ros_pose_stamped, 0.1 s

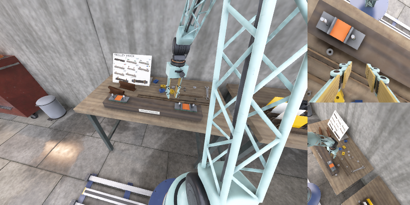R 609 -167 114, 1 2 -100, 17 99 2, 46. Base. Head -20 42. Camera 59 182 597, 70 -25 -66, -34 -94 0
pose: {position: {x: 0.6093, y: -0.1667, z: 0.1145}, orientation: {x: 0.084, y: 0.996, z: 0.011, w: 0.004}}
gripper: {position: 0.0458}
base: {forward: 0.0000, left: 0.0000, turn_left: 0.000}
head: {pan: -0.344, tilt: 0.727}

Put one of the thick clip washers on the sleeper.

pose: {position: {x: 0.5870, y: -0.2288, z: 0.1064}, orientation: {x: 0.175, y: 0.985, z: -0.001, w: -0.002}}
base: {forward: -0.0001, left: -0.0002, turn_left: 0.000}
